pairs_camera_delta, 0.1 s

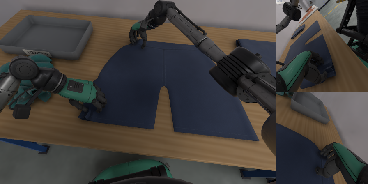R 0 -244 667, -3 54 84, -78 -54 31, 46, tips 15 17 124, 21 77 126, 4 80 125, -12 79 122, -28 81 110. L -167 60 465, -4 54 84, -100 1 -6, 32, tips 16 -27 123, 21 -72 125, 4 -76 125, -12 -73 122, -27 -75 109. Base. Head -12 48. Camera 446, 3 -54 -84

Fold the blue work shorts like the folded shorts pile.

R: position x=+2 y=+1 z=+0 rotation rx=-0.1 ry=+0.0 rz=+0.0 grip=-1 thumb thumb_x=+0 thumb_y=+0 thumb_z=+0 index index_x=+0 index_y=-1 index_z=+0 middle middle_x=+0 middle_y=-2 middle_z=+0 ring ring_x=+0 ring_y=-1 ring_z=+0 little little_x=+0 little_y=-2 little_z=+0 | L: position x=+1 y=+0 z=+0 grip=+3 thumb thumb_x=-1 thumb_y=+5 thumb_z=+1 index index_x=-1 index_y=-1 index_z=+0 middle middle_x=+0 middle_y=+1 middle_z=+0 ring ring_x=+0 ring_y=+0 ring_z=+0 little little_x=+0 little_y=+0 little_z=+0 | base forward=+0 left=+0 turn_left=+0.0 | head pan=+0.1 tilt=+0.1
